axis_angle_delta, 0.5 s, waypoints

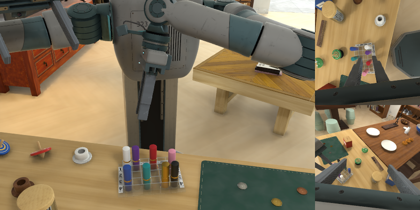R 452 -306 370, 71 37 -61, 48 -88 3, 128. L 417 -101 173, 20 -23 -95, -98 1 -21, 30. Camera 1061 -175 581, -85 15 -51, 17 98 0

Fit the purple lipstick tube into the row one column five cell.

right position: 0.1 0.0 0.0
left position: -0.8 0.9 1.0; rotation: -0.29 -0.91 0.28 2.4
